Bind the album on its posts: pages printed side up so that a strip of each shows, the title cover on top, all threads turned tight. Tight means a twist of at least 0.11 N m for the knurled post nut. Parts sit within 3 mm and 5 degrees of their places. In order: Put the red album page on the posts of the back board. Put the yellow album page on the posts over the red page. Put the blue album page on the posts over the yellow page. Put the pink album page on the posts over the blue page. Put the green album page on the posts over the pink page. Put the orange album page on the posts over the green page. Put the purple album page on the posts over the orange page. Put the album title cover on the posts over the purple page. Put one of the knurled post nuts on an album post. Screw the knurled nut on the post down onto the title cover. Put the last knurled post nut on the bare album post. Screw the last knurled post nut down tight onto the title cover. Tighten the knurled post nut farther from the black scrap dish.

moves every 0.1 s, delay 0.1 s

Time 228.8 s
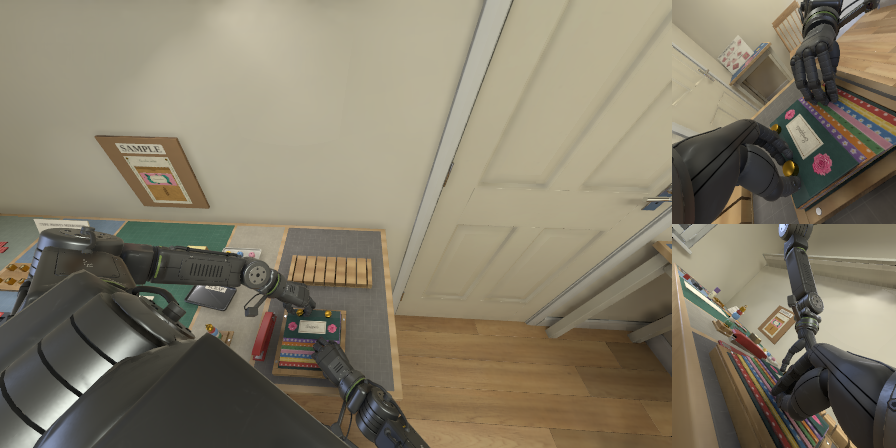C546 R487671308456576548449435557000t508534602i517538604m503541606r490551601l477540592e561624221 L474669335500600500400500501021t512478605i520444605m505444605r492467556l482467550e402577311 E533546

L500500500500514500500t500495499i500502500m500502500
L500500500500527500500t501487496i499504498m500504498r500500498l500500498
L501500499500539500500t502483494i499507497m500506497
L501500499500545499500t501486495r500500497l501500498
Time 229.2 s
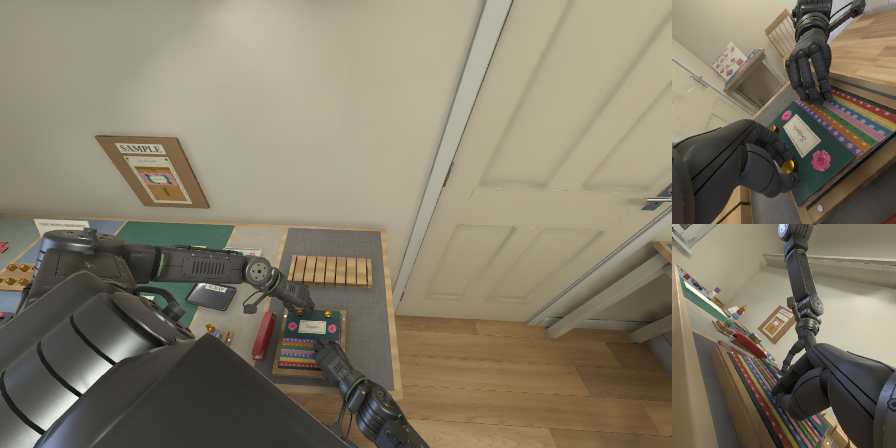C546 R487671308456576548449435557000t508534602i517538604m503541606r490551601l477540592e561624221 L474669336499600500401499512013t513473604i520447605m505447605r492467555l482467550e403578311 E533546

L502499499500548499500t501484494i499508497m500507497l501500498
L501499499500549500500t500482493i499509497m500508497r500500498
L501499499500549500500r500500498l500500498
L501499499500547500500t499482493r500500498l500500498
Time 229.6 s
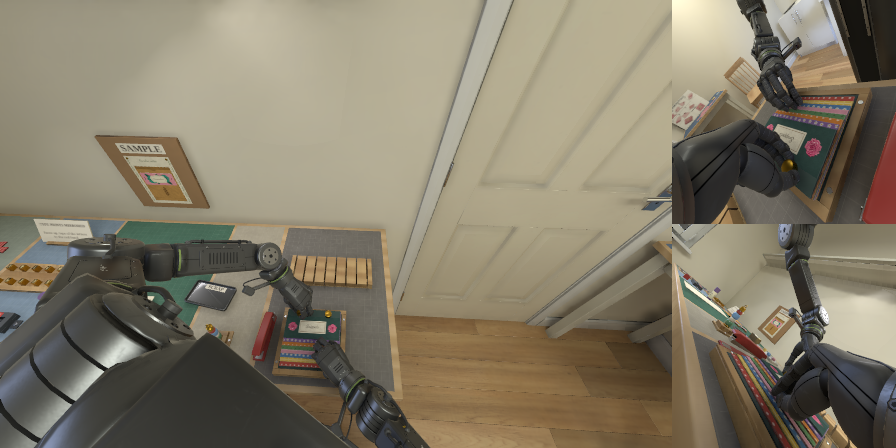C546 R487671308456576548449435557000t508534602i517538604m503541606r490551601l477540592e561624221 L474669335500600501418500558010t515472604i520449604m505448604r492467552l483467547e409584313 E533546

L501499499499536500500t498483493i498507497m499506497r500500498
Lt498484494i498506498r500500498l500500498
L501499499500510501500t498486495i499505498m499505498r499500498
Lt497487495m500504498l500499498
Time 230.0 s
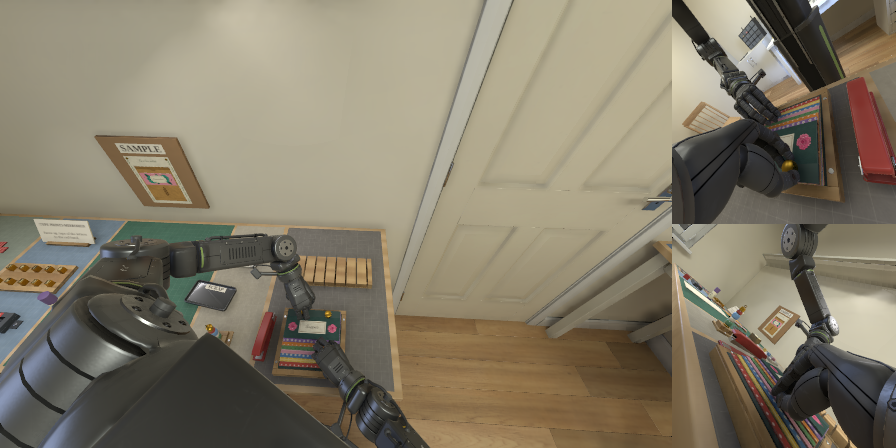C546 R487671308456576548449435557000t508534602i517538604m503541606r490551601l477540592e561624221 L474669335501600500448501586010t515472604i520449604m505449604r492467550l482467545e416588317 E533546

Lr500499499
Lr500499499
L501499498500498500500t498489496i499505498
L501499498500483500500t500496499i500502500m500502500
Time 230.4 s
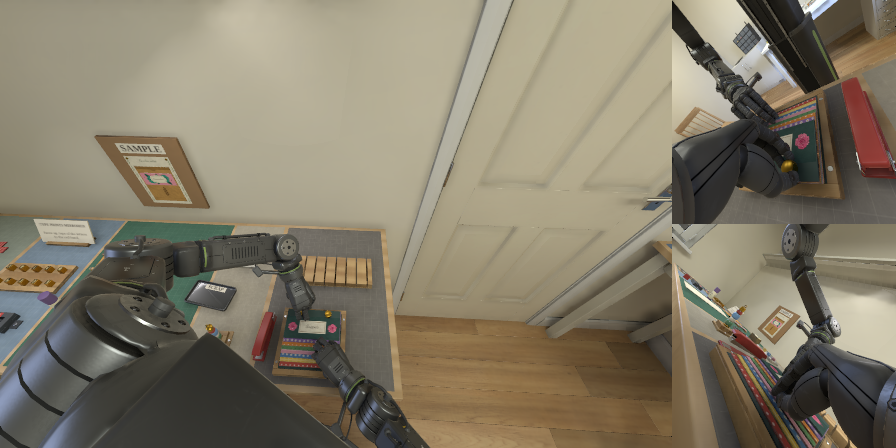C546 R487671308456576548449435557000t508534602i517538604m503541606r490551601l477540592e561624221 L474669335500600500451500587011t513472604i520449604m505448604r492466548l482466544e416589317 E533546

L501498498500463500500t501500500i500499500m500499500r500501501e478486491
L501498499500447500500t501501500i500498500
L500499499500439500500t501501500i500497500m500498500
L500499499500436500500m500498500
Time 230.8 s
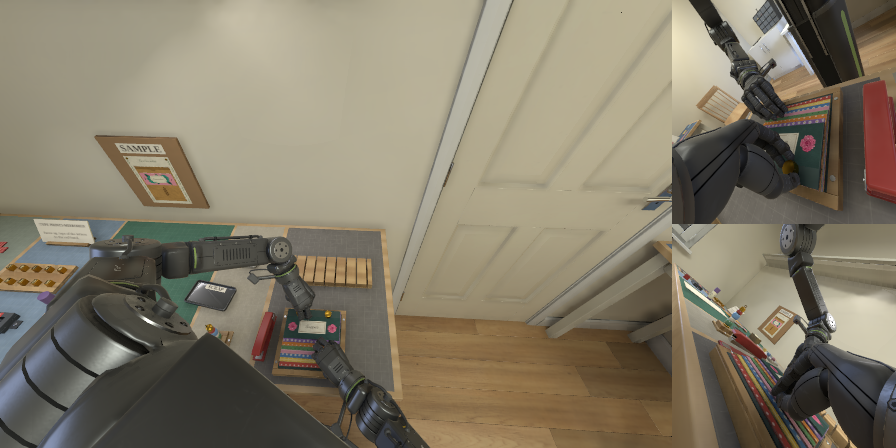C546 R487671308456576548449435557000t508534602i517538604m503541606r490551601l477540592e561624221 L474669335500600500429500570014t513475604i520448604m505447604r492467549l482466543e412586315 E533546

L499499499500437499500t499500500i500500501m500500501r500499507l500501507
L500499499500452499500t500494499i499501500m500501500r500499506l500501506
L500498499500473498500t502479493i498508498m500508497r500499503l500501504
L501499499500500499500t504467484i498515494m500515493r500499498l500499498
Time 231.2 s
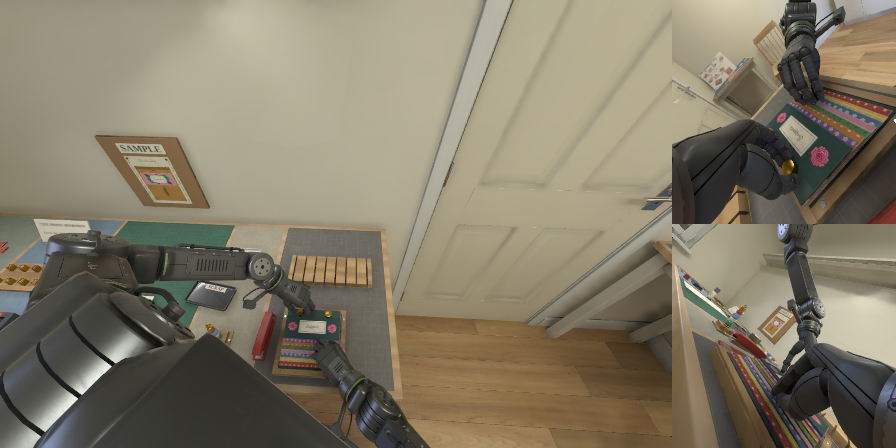C546 R487671308456576548449435556000t508534602i517538604m503542606r490551601l477540592e561624221 L474669335499600500401499513015t513475604i520446605m505446605r492467554l482467548e403578311 E533546

L501499499500522499500t504471486i498514495m500513494l501500498
L502499499500537499500t504473487r500500498l501500498
L502499498500545499500t503476489i498511496m499512495r500500498l500500498
L502499498500548499500t502480491i498509497m499510496r500500498l500500498e522518512
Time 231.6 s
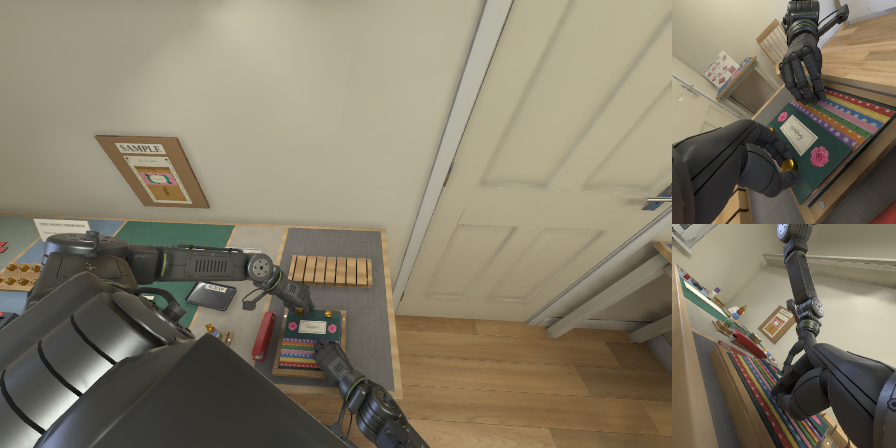C546 R487671308456576548449435557000t508534602i517538604m503541606r490551601l477540592e561624221 L474669335499600500402499522010t513471604i520448604m506448604r492466552l483467547e404580311 E533546

L501499498500550500500t500488496i499504499m499505499r500500498
L501499498500550500500t498492497i499502499m499502499r499500498l500499498
L501499498500546500500t498493498r500500498l500500499
L501499499500519500500t499497499i500501499m500501499r500499500
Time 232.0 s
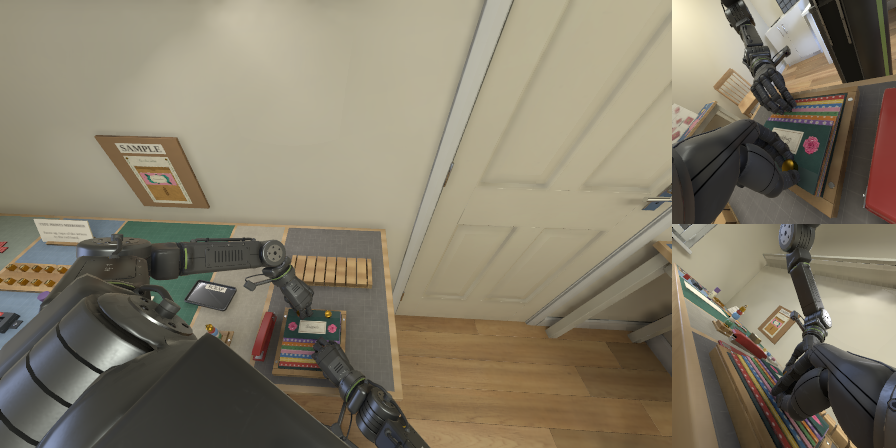C546 R487671308456576548449435557000t508534602i517538604m503541606r490551601l477540592e561624221 L474669335500600501426500567011t515472604i519448605m505449604r492466550l482467545e411585315 E533546

L501498499499486500500t500499500i501500500m501500500r500500501l500500501
L500498499500459500500t500500499i500499500m501499500l500500501
L500499499500444500500t500501499i500498500m501498500
L500499499500438500500t500501499i500497500m500497500
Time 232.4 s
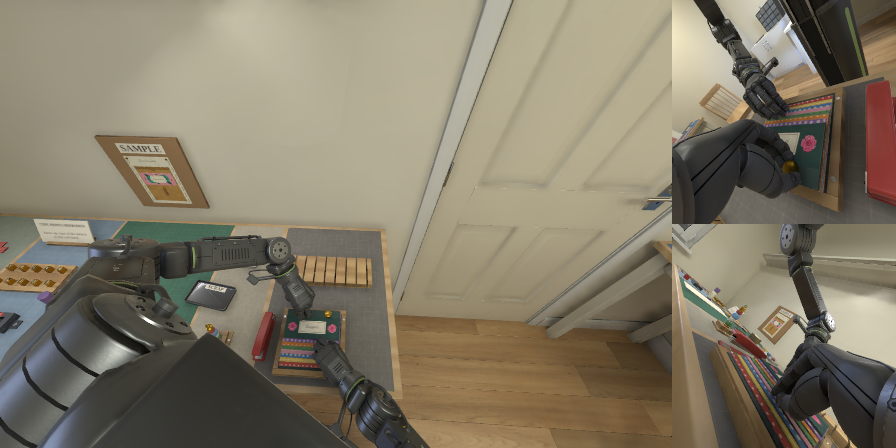C546 R487671308456576548449435557000t508534602i517538604m503541606r490551601l477540592e561624221 L474669335500600500428500569014t515475604i520447604m506448604r492466550l482466545e411586315 E533546

L500499499500437500500t498501501i500499501m500499501r500500506l500501505
L500498499500452499500t499496499m499501500
L500498499500473498500t501478493i499509498m499510497r500500503l500500503
L501499499500501498500t504463481i498518493m499518491r500500498l501499498
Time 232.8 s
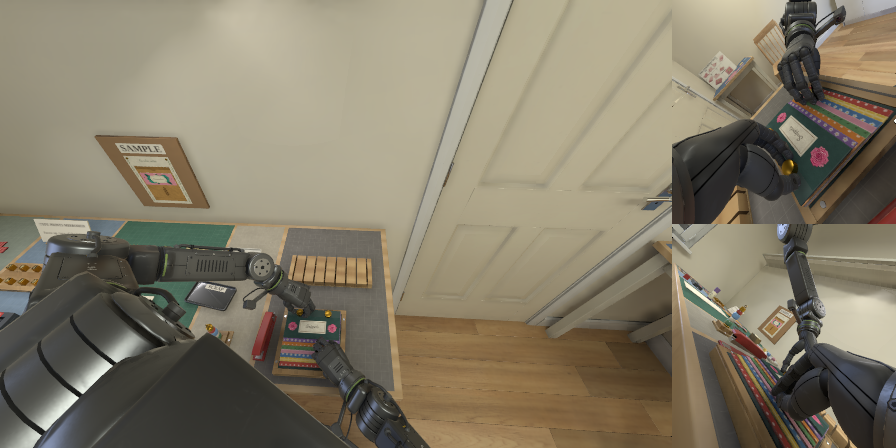C546 R487671308456576548449435556000t508534602i517538604m503541606r490551601l477540592e561624221 L474669336498600500401498513017t513475604i520446605m506446605r492466554l482467549e403579311 E533546

L501500499500523499500t505463479i497518492m499519491e507507504
L502499499500537500500t504470484i497514494m499516492
L501499499500545500500t503473487i498511496m497514494r500500498l500500498
L501499499500548500500t501476489i499510497m498512495r500500498
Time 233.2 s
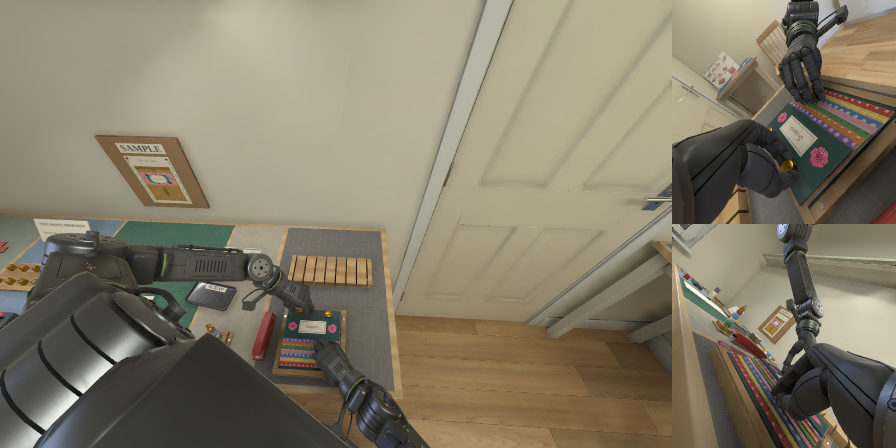C546 R487671308456576548449435557000t508534602i517538604m503541606r490551601l477540592e561624221 L474669335500600500403500523010t514471604i519449604m507448604r492466552l482466547e404579311 E533546

L501499499500549500500t500480492i499507498m498510496r500500498l500500498
L501499499500550500500t499485494i499505498m500507497r500500498
L501499499499546500500t498492497i500502499m500503499
L501499499499519500500t499496499i500501500m500501500r500499500
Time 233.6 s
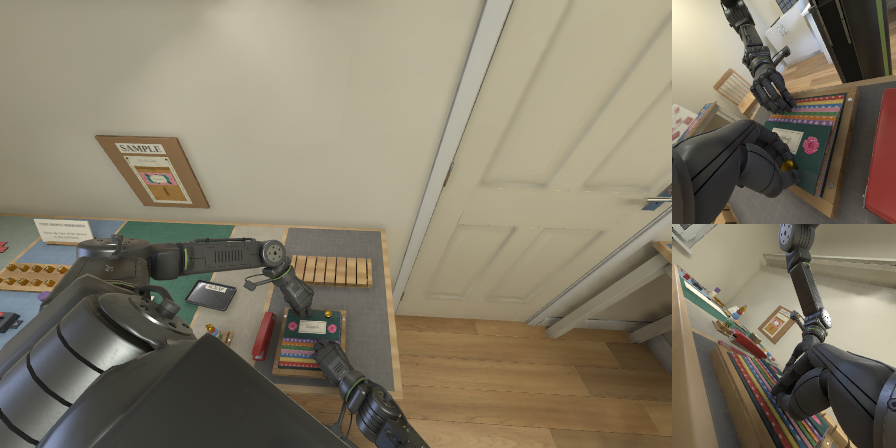C546 R487671308456576548449435557000t508534602i517538604m503541606r490551601l477540592e561624221 L474669335500600501426500567010t515472604i519449605m505449604r492466550l482467545e411585314 E533546

L500498499500486500500t500499500i500500501m500499500r500500501l500500501
L500498498500458500500t500500499i500499500m500499500
L500499499500443500500t500500499i500499500m500498500e470476487
L500499499500437500500t500501500i500497500m500497500
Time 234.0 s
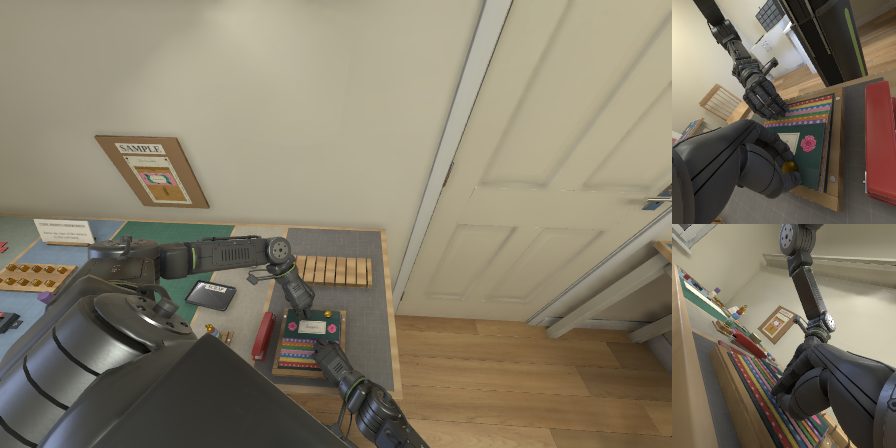C546 R487671308456576548449435557000t508534602i517538604m503541606r490551601l477540592e561624221 L474669335500600500428500569014t515474604i520448605m505448605r492466550l482467545e411586314 E533546

L500499500500437500500t498502501i500501501m500499501r500500505l500501505
L500498499500453499500t499490498i499505499m500505499r500500504l500501504
L500499499500474498500t501475490i498512496m500513495r500499501l500500501
L500500499500501499500t504465482i497517492m499517491r500500498l501499498
